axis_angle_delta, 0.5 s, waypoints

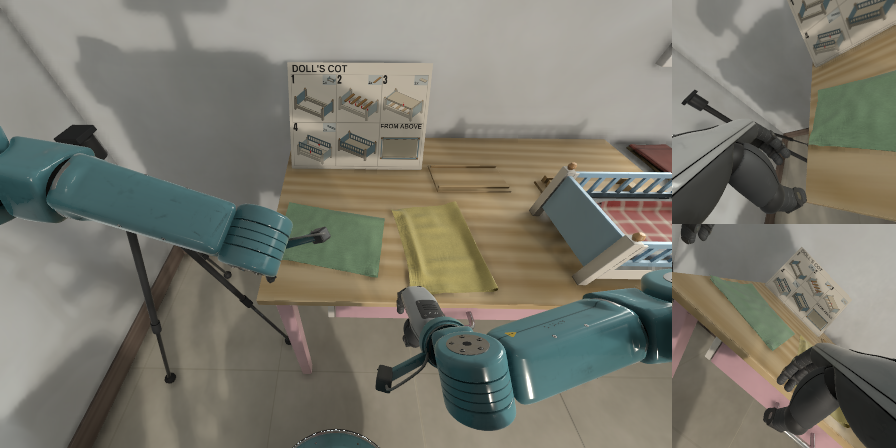R 353 -129 821, 10 0 -99, 99 -3 10, 36, tips 15 21 124, 21 73 126, 4 72 125. L 442 140 878, 0 0 -100, -80 -60 0, 46, tips 15 -16 124, 21 -77 126, 4 -77 125. Base. Head 0 49. Camera 166 0 1312, 66 0 -75, 0 -100 0

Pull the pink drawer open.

right position: -0.7 -3.1 -2.9; rotation: -0.02 -0.98 0.17 10.9; gripper: 3.6; thumb: 0.0 0.0 0.0; index: 0.0 0.0 -0.1; middle: 0.0 0.0 0.0
left position: 2.6 -1.1 0.3; rotation: -0.01 -0.01 -1.00 33.5; thumb: 0.0 0.0 0.0; index: 0.0 0.0 0.0; middle: 0.0 0.0 0.0
base: 0.0 0.0 0.0
